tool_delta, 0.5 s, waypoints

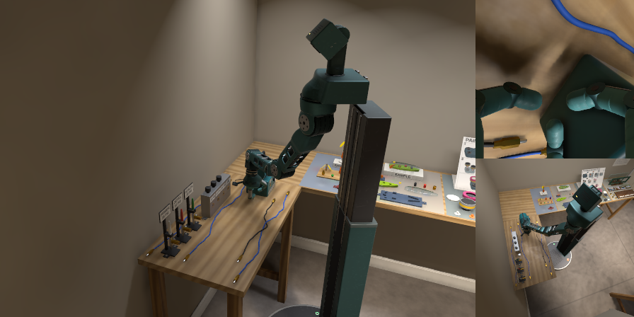R 101 1058 1809, 18 88 44, 33 -47 82, 29, tips 0 -23 137, 19 11 137, -20 11 137. Base. Camera 1930, 0 43 90, 100 -1 0

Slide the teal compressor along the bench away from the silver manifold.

R500505503500500501502t500500500i501501501m499501501 B500500500
